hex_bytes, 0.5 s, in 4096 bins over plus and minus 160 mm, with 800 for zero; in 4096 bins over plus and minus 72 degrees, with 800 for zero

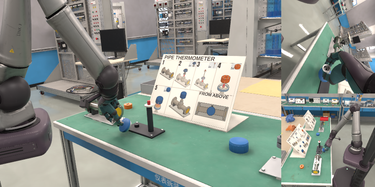R -126 342 933, 34 91 24, -58 0 82, 25, tips 16 27 124, 24 67 125, 6 67 125, -10 42 56, -22 42 51. Base. Camera 1214, -2 26 97, 100 8 0

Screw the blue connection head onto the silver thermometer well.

86977B8577336AF6BDE4D800800800800800800800800800800800800800800800800800800
